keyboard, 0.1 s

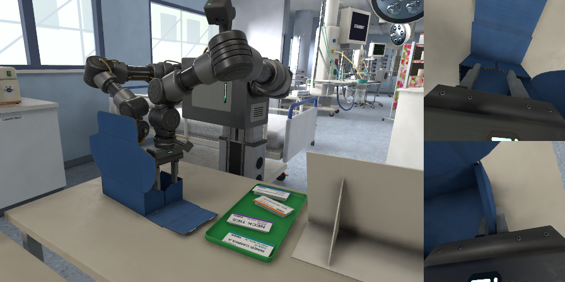R -333 433 977, -25 92 -29, -76 0 65, 9. L -140 369 833, 0 100 1, -65 0 -76, 60. Base. Camera 459, 1 27 96, 100 -2 0

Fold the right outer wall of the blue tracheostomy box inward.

R> x3 L> d13 r9 s6 k1 e7 j1 x15
